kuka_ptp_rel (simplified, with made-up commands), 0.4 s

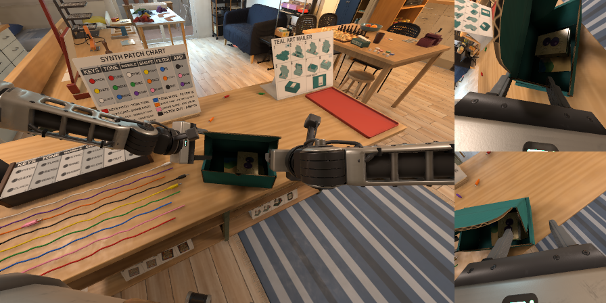R joints 83 40 -106 129 28 -79 94, 445 -105 150, 70 6 -71, 11 -99 2, 75. L joints 102 51 -135 117 4 -18 32, 479 122 130, 57 -55 -61, -74 -3 -67, 65. Torso joints 466. Base. Head 8 48. Camera 118 11 517, 66 9 -74, 14 -99 0

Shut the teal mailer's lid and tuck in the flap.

R: PTP_REL {A1 9.74, A2 15.31, A3 -2.65, A4 3.89, A5 14.76, A6 13.52, A7 -26.36}
L: PTP_REL {A1 0.08, A2 0.04, A3 -0.04, A4 -0.01, A5 0.05, A6 0.09, A7 -0.02}
L: GRIP(61.4)
